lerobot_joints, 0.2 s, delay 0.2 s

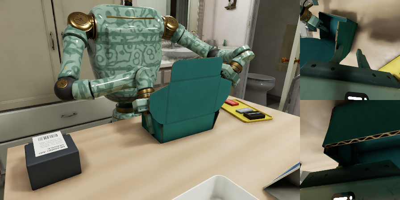R joints 45 26 -63 110 53 -114 104, 491 -110 25, 51 -6 -86, 5 100 -4, 10. L joints 49 48 -40 94 127 -97 57, 488 202 115, -4 -67 -74, 4 74 -67, 42. Torso joints 308. Base. Camera 1047 -460 372, -81 49 -33, 51 86 0
{"right_j1.pos": 45.5, "right_j2.pos": 25.8, "right_j3.pos": -63.1, "right_j4.pos": 110.3, "right_j5.pos": 53.4, "right_j6.pos": -113.7, "right_j7.pos": 103.7, "right_grip.pos": 9, "left_j1.pos": 49.2, "left_j2.pos": 47.6, "left_j3.pos": -39.9, "left_j4.pos": 94.1, "left_j5.pos": 126.7, "left_j6.pos": -97.4, "left_j7.pos": 56.7, "left_grip.pos": 38, "t1.pos": 307.8, "forward.pos": 0.0, "left.pos": 0.0, "turn_left.pos": 0.0}

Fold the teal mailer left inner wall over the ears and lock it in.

{"right_j1.pos": 45.6, "right_j2.pos": 24.5, "right_j3.pos": -64.0, "right_j4.pos": 108.6, "right_j5.pos": 52.9, "right_j6.pos": -116.3, "right_j7.pos": 104.7, "right_grip.pos": 5, "left_j1.pos": 49.1, "left_j2.pos": 42.6, "left_j3.pos": -40.0, "left_j4.pos": 96.8, "left_j5.pos": 123.4, "left_j6.pos": -94.7, "left_j7.pos": 60.8, "left_grip.pos": 56, "t1.pos": 306.5, "forward.pos": 0.0, "left.pos": 0.0, "turn_left.pos": 0.0}
